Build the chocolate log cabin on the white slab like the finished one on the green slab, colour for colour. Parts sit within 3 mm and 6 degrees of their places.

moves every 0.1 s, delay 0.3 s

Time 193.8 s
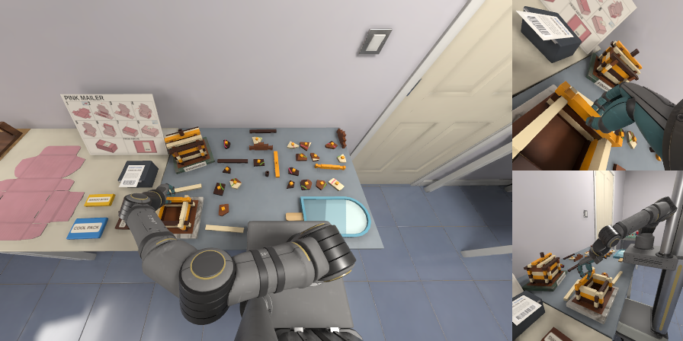C558 R414661319500600499497501600010t512528604i518551605m503551605e479589251 E500558

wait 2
Re500497503
Re501491509
Re502486514
Re503484518
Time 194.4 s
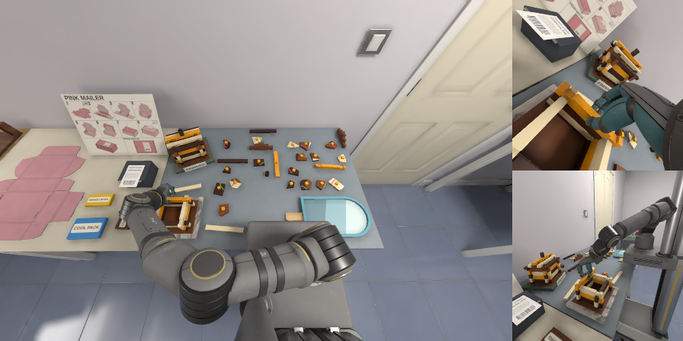C558 R414661319500600499497501600010t512528604i518551605m503551605e479589251 E500558

Rt500506498i500496499m500498499e503486518
Rt500502500i500499500m500499500
Rt500499500i500501500m500501500
Rt500499500i500501500m500501500
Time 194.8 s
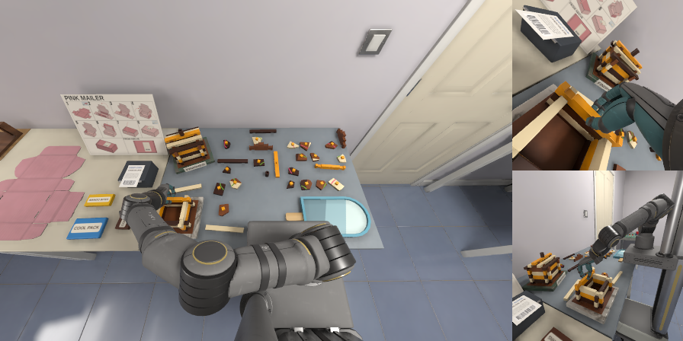C558 R414661319500600499497501600010t512528604i518551605m503551605e480585255 E500558

Rt500498500i500502500m500502500
Rt500498500i500503500m500503500
Rt500496500i500505500m500505500
Ri500503500
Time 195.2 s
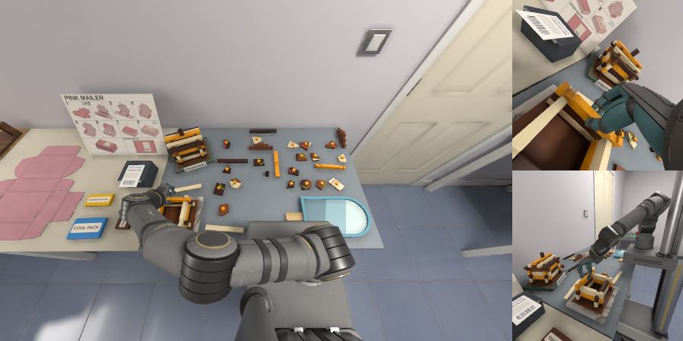C558 R414661319500600499497501600013t512526605i518552605m503552606e481583257 E500558

Ri500502500
hold
hold
hold
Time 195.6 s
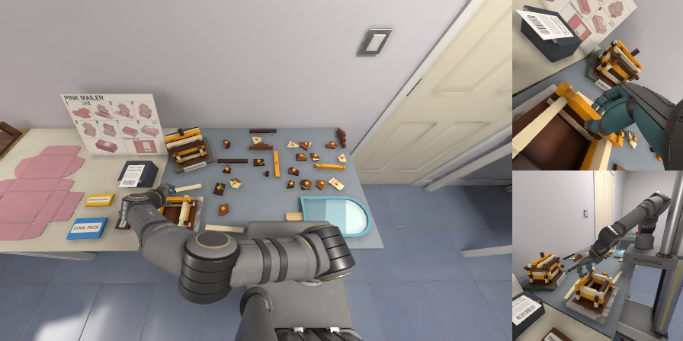C558 R414661319500600499497501600021t512523605i518556605m503557606e481583257 E500558

R501498501
R501491501
R504484501
R514480505
R528480511
R544486517
R555493521500501499500
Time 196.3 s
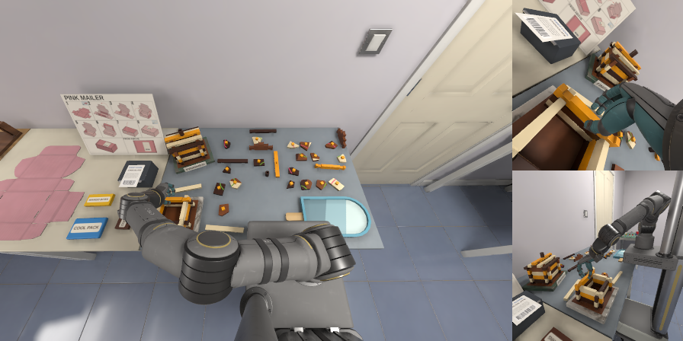C558 R414659319500600499497501600022t512522605i518557605m503557606e481581257 E500558

R561500523e522470503
R562503524500502500500e522472508
R563505523
R563505523
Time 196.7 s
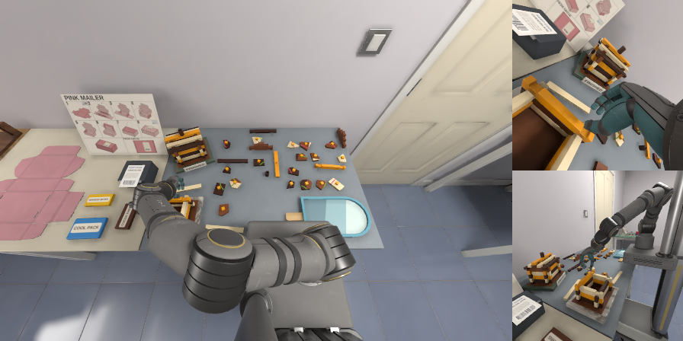C558 R427653324500600499497501600022t512522605i518557605m503557606e488571256 E500558

R563505522500501499500
R563505522
R563505521500502499500
R564505521500502500500
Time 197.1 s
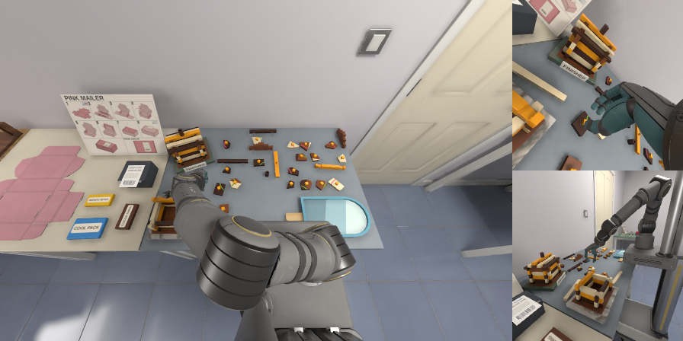C558 R449655332500600499499501600022t512522605i518557605m503557606e495562259 E500558

R564505521
R564505521500501500500
R563505520500501500500
R563505520
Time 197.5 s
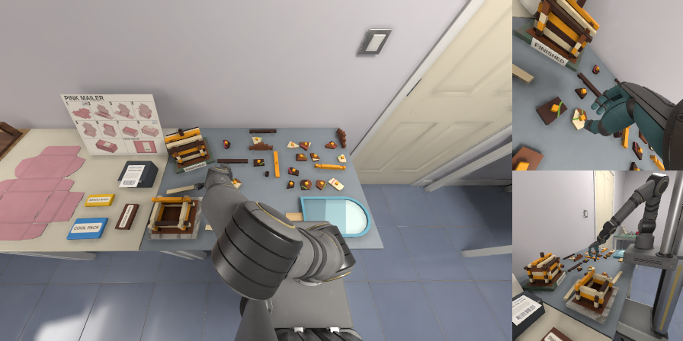C558 R471657339500600499501501600022t512522605i518557605m503557606e501557262 E500558

R564505520500502500500
R564505520
R564505519
R564504519501501500500
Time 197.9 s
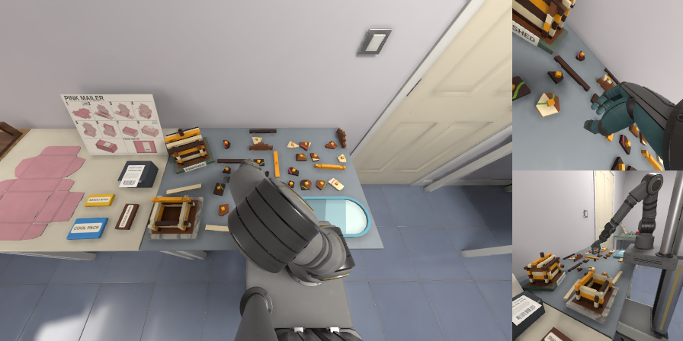C558 R494659347500600499502501600022t512522605i518557605m503557606e505554268 E500558

R564505518
R564505518500502500500
R565505518e522504533
R566504518500502499500e520507533
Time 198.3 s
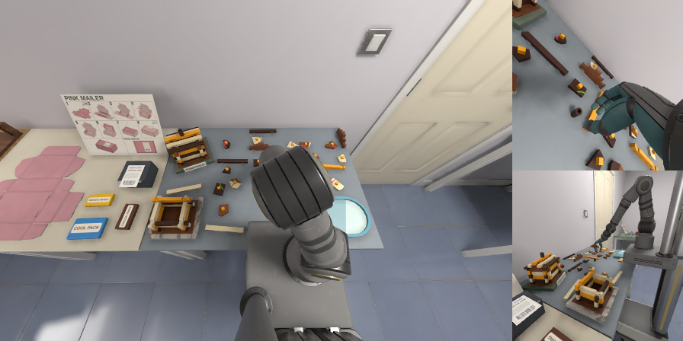C558 R516661353500600499503501600022t512522605i518557605m503557606e512552279 E500558

R566505517e517510533
R565505516e518512534
R565505516500502500500e518516534
R565505516e519519534
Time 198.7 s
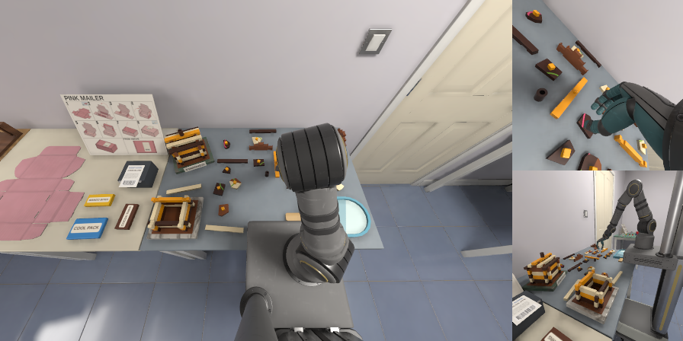C558 R539663360500600500505500600022t512522605i518557605m503557606e520553291 E500558

R565505515e521521534
R565505515500501500500e524523533
R563505514e526525530
R560507513501502500500
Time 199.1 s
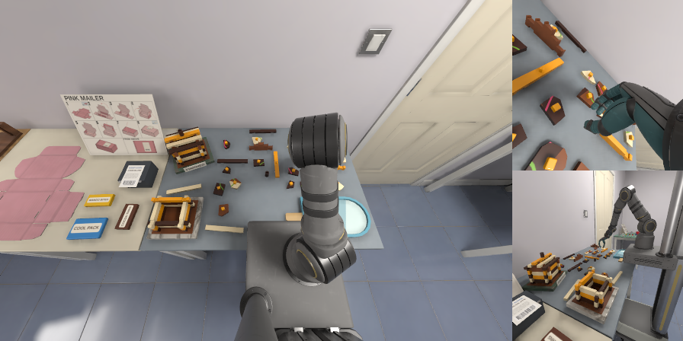C558 R562665365500600500506500600022t512522605i518557605m503557606e527558304 E500558

R548514510
R534520508
R518521505
R508518502
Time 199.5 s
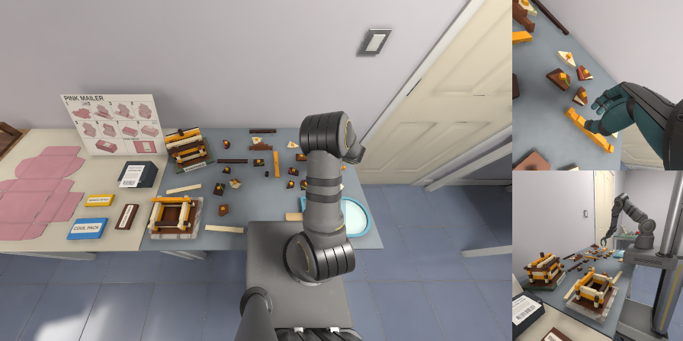C558 R584667370500600499507501600022t512522605i518557605m503557606e536567315 E500558

R502511500
hold
hold
hold
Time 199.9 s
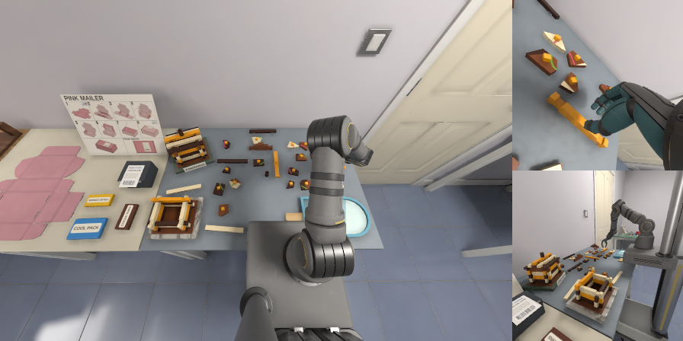C558 R593674373500600500508500600022t512522605i518557605m503557606e542575320 E500558

hold
hold
R500500500
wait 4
R499500500
hold
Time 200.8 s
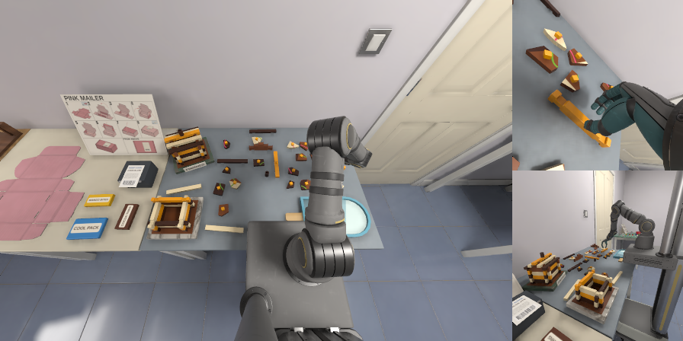C558 R593675372500600500508500600022t512522605i518557605m503557606e542576321 E500558

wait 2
R500505500
R500511499
R500517499
R500518499t501504500i500497500m501496500
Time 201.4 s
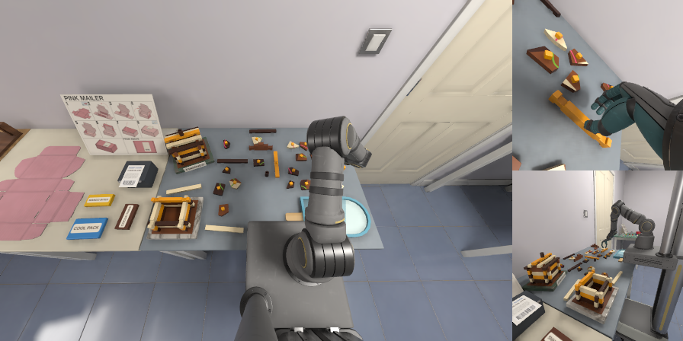C558 R593675372500600500508500600022t512522605i518557605m503557606e542576321 E500558

R500514500t501506500i500495500m501494500
R500509500t500506500i500495500m500494500
Rt500505500i500494500m500494500
Rt500501500i500494500
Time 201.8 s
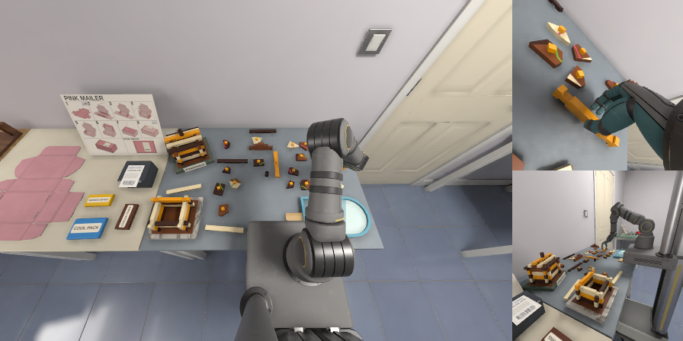C558 R593681372500600500508500600019t512524605i518555605m503555606e543579323 E500558

Rt500503499i500498499m500498499
Rt501508497i500497498m500498498
Rt501511496i500497498
Rt501510497
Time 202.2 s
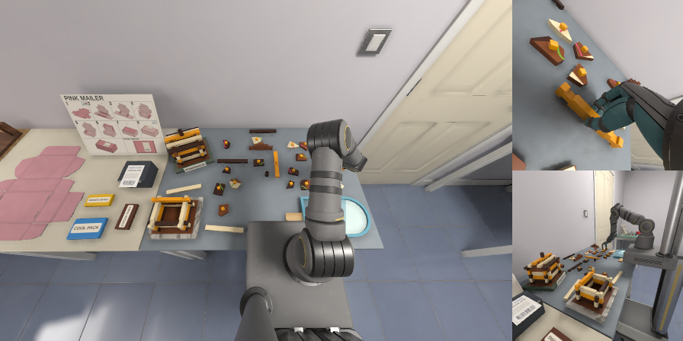C558 R593682372500600500508500600011t513526605i518550606m504550606e543580323 E500558

Ri499495499m500497499
R500499500t500508498m500496499
R500493500
R499484500
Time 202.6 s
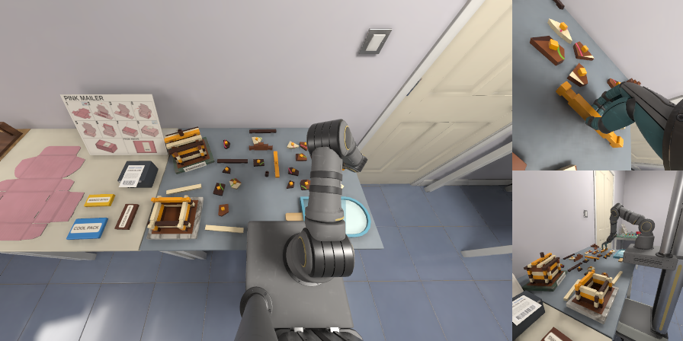C558 R593682372500600500508500600010t513528604i518551605m503551605e543580323 E500558

R494472499e489481490
R485465498
R467466495500499500500
R451473492
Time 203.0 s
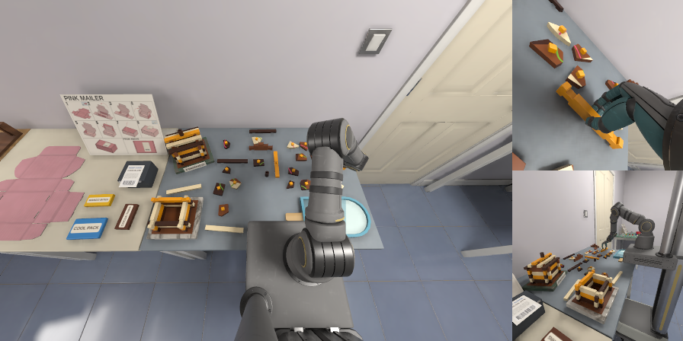C558 R593679372500600500508500600010t513528604i517551606m503550606e543578323 E500558

R439481489
R435487487499499500500
R435490486e474475465
R435491485e477478465
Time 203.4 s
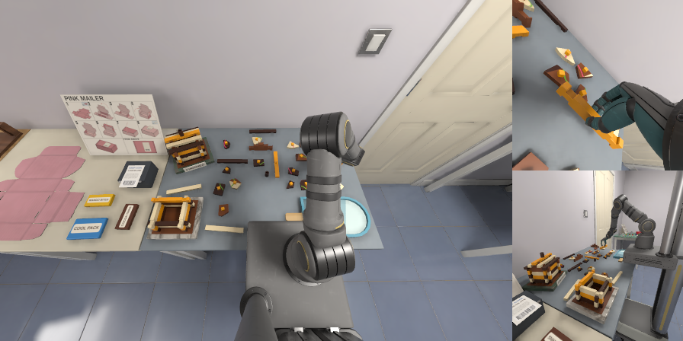C558 R580668370500600501508499600010t513528604i517551606m503550606e535568315 E500558

R435491485500499501500e481480464
R436490484500498501500e485482463
R436491482
R436491481
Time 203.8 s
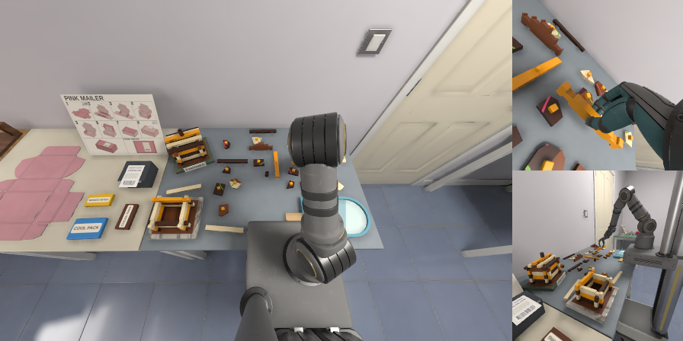C558 R557664365501600500507500600010t513528604i517551606m503550606e526558303 E500558

R436491480499499500500
R437491479
R437490478500498500500
R436490478
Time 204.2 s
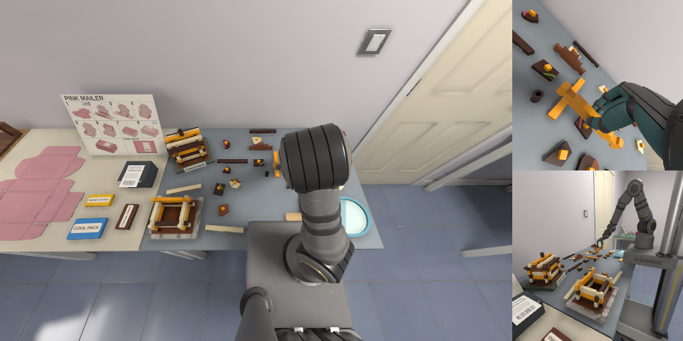C558 R534661359500600500506500600010t513528604i517551606m503550606e520552289 E500558

R436490477500498501500
R437490476
R438490475
R438490474500498500500
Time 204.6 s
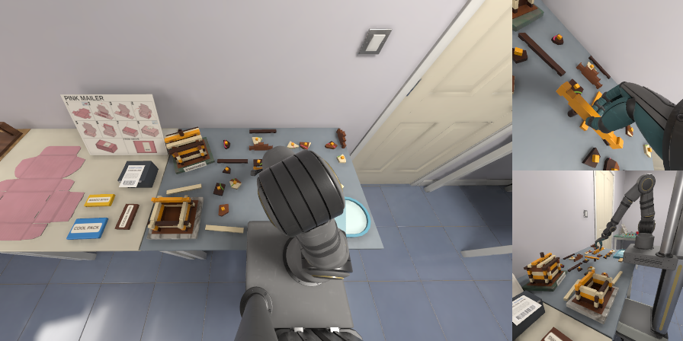C558 R511658351500600500504500600010t513528604i517551606m503550606e513551275 E500558

R439490473e494506473
R440490472e498503481
R441490471e501501489
R441490470499499500500e500500495
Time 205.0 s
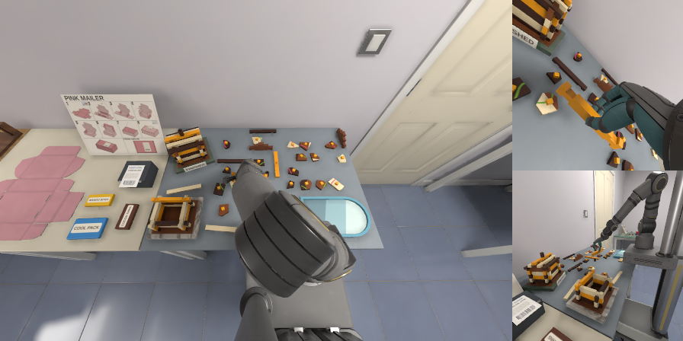C558 R489654342500600500503500600010t513528604i517551606m503550606e507553262 E500558

R442490469499498501500e499501499
R442490469e496503501
R443490468e493504504
R443490467500499500500e489507504
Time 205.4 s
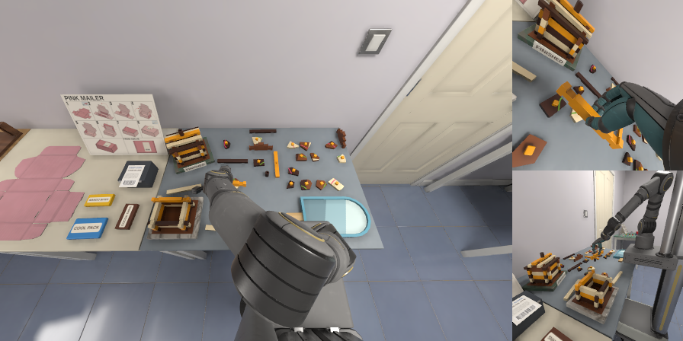C558 R468651331501600500502500600010t513528604i517551606m503550606e507554257 E500558

R444490466e486508503
R445491465500498500500t499508498i500494498e482512503
R446492465e480515501
R446495464e476520498
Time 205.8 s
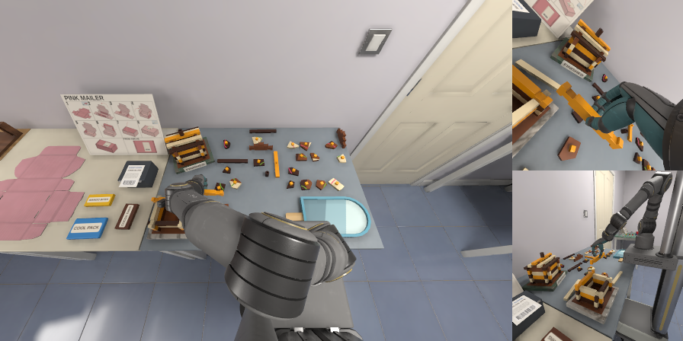C558 R447647319500600500500500600010t513528604i517551606m503550606e504555257 E500558

R447500463e473525496
R451507465499499501500
R464518473
R478527484500499501500
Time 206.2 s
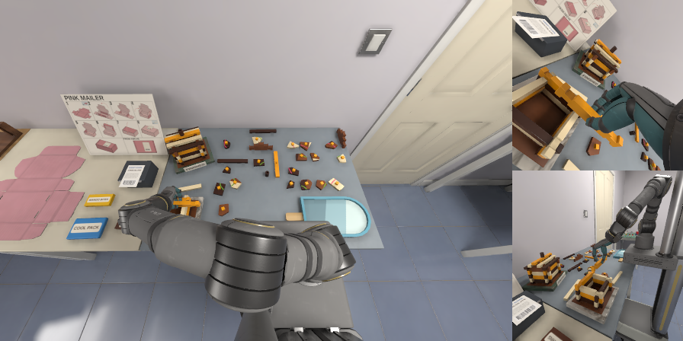C558 R427645306501600500499500600010t512528605i517550605m503550606e497561258 E500558

R491526493
R497519498
R500511500
R501506501
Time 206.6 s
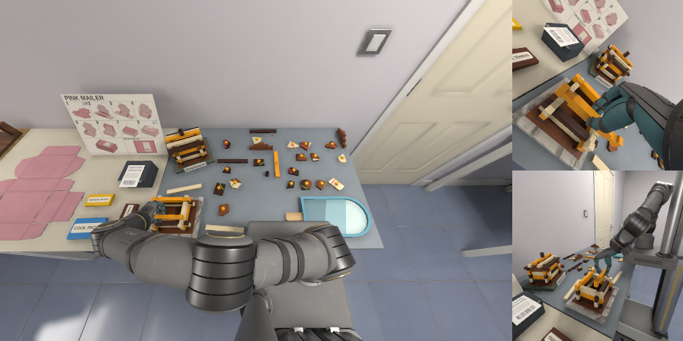C558 R414652297500600500498500600010t512528605i517550605m503550606e488571256 E500558

hold
hold
hold
hold
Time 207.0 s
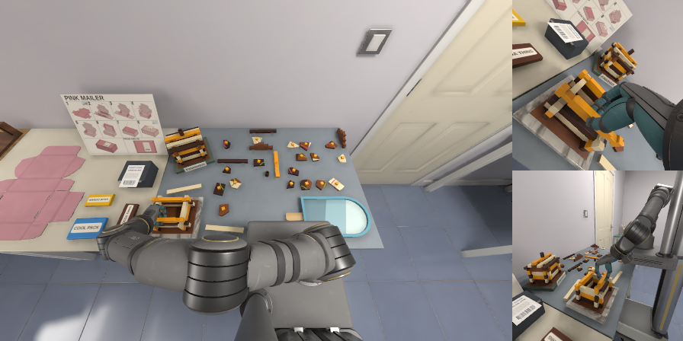C558 R414656297500600500498500600010t512528605i517550605m503551606e486574255 E500558

hold
hold
Rt501509497i500495498
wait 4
R502499502
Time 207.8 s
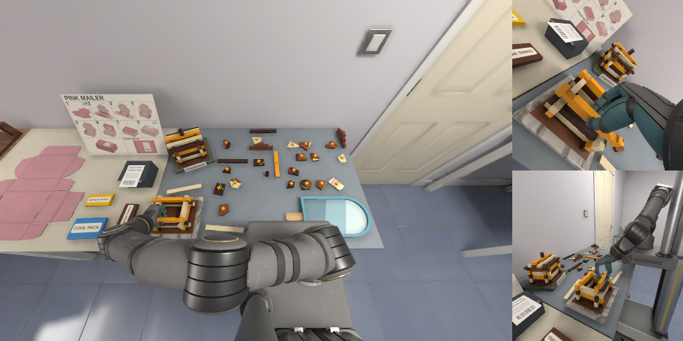C558 R414656297500600500498500600010t512528604i518550605m503551606e486574255 E500558

hold
hold
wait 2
R500501500500501498500
R499504500501502497500
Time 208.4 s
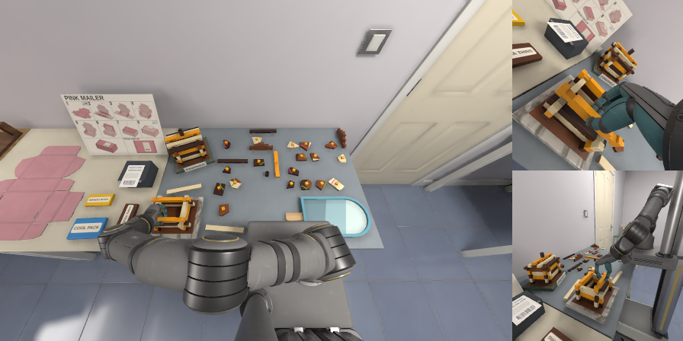C558 R414656297500600500498500600010t512528604i518550605m503551606e486574255 E500558

R499508500501502497500
R500511500
R501511501t502508498
R501509501
hold
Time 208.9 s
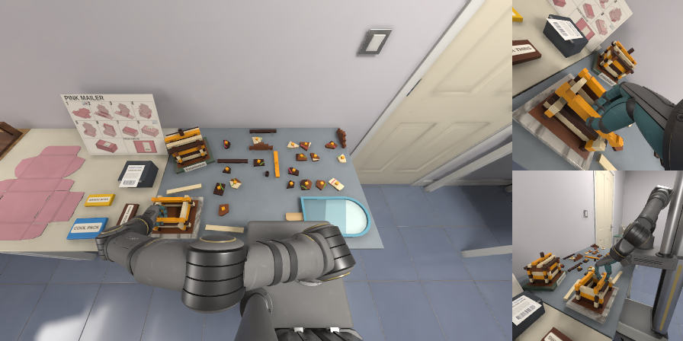C558 R414658297503600501499499600010t512528604i518550605m503551606e485576255 E500558

hold
hold
hold
hold
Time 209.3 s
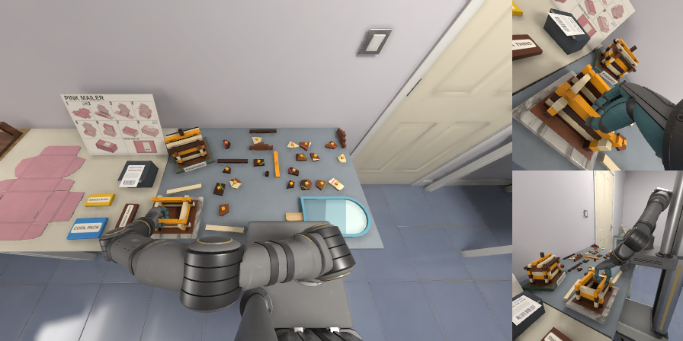C558 R414661297503600501500499600010t513528605i518550605m503550606e483578255 E500558

hold
hold
Rt500504499i500498499m500498499
Rt500499500i500499500m500499500
Ri500501500m500501500
Rt500499500i500502500m500502500
Rt500498500i500503500m500503500
Rt500497500i500503500m500503500
Rt500496500i500504500m500505500
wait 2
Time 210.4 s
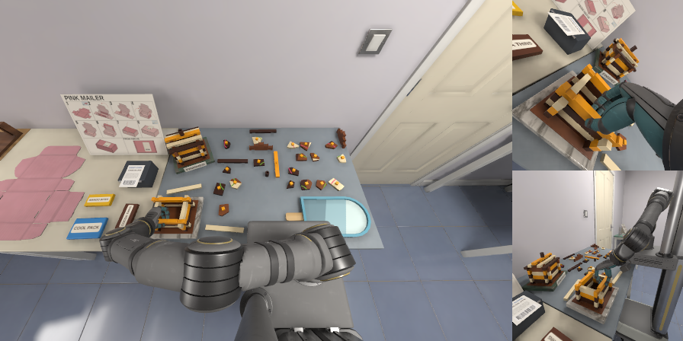C558 R414661297503600501500499600015t512525605i518553605m503553606e483578255 E500558

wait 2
Rm500499499
R501495501
R501488501
R505480505
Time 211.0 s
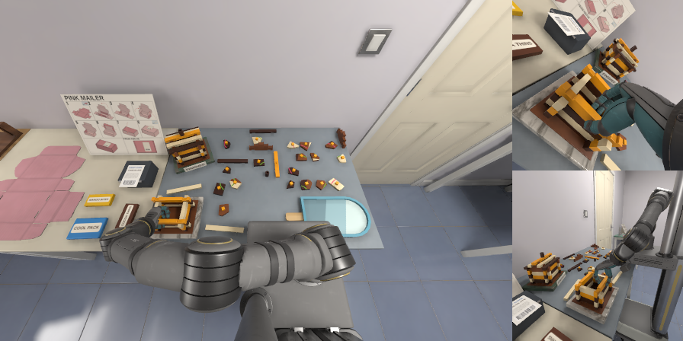C558 R414661297503600501500499600022t512522605i518556605m503557606e483578255 E500558

R512474513
R522475525
R533483538
R540493547
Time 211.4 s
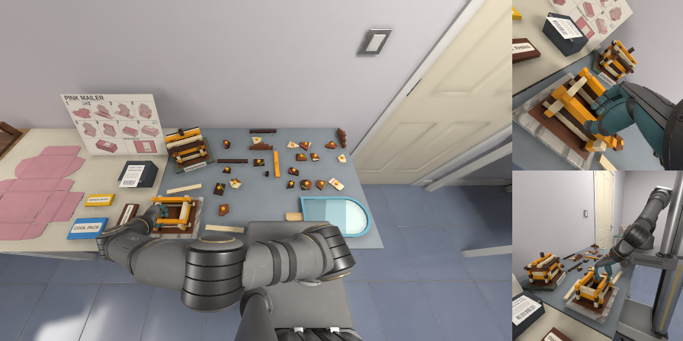C558 R414657297503600501500499600022t512522605i518556605m503556605e485576255 E500558

R544500551
R545503551
R545505551500500501500
R545505551
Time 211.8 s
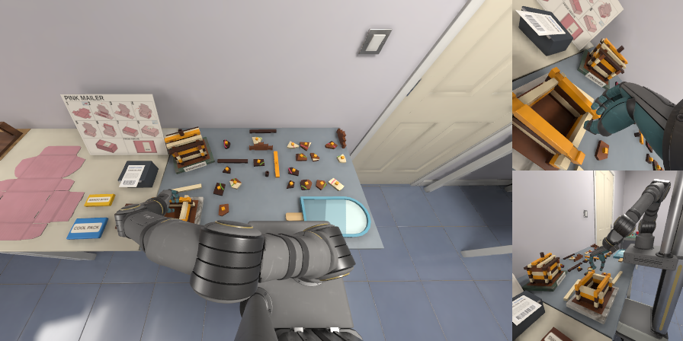C558 R425652311503600501500499600022t512522605i518556605m503556605e491567259 E500558

R545505551
R545504551
R545504551
R545504551
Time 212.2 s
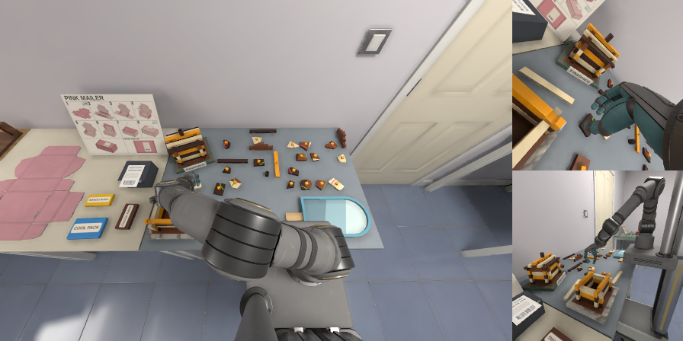C558 R441654329502600501499499600022t512522605i518556605m503556605e495562265 E500558

R545504551
R544504551500499501500
R544504551
R544505550
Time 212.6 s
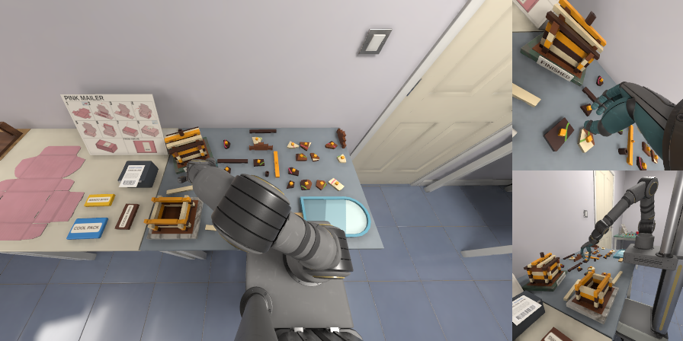C558 R457655347502600501500499600022t512522605i518556605m503556605e498560272 E500558

R545505550
R545505550
R545504551500500501500
R545504551
